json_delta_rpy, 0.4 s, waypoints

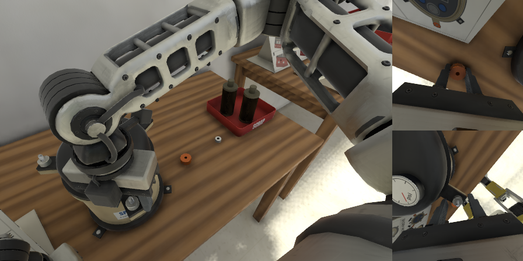R 300 -13 182, -1 0 -100, -58 -81 0, 48. L 265 154 18, 0 0 -100, 41 -91 0, 34. Base. Camera 111 -39 509, 62 -34 -70, -48 -88 0

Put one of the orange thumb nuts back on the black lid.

{"right": {"position": {"x": 1.8, "y": -8.5, "z": 56.2}, "rotation": {"roll": 0.0, "pitch": 0.0, "yaw": -0.1}}, "left": {"position": {"x": 33.9, "y": -1.4, "z": 71.6}, "rotation": {"roll": 0.3, "pitch": -0.4, "yaw": 15.1}, "grip": 0.00}, "base": {"forward": 0.1, "left": 0.0, "turn_left": 0.0}}
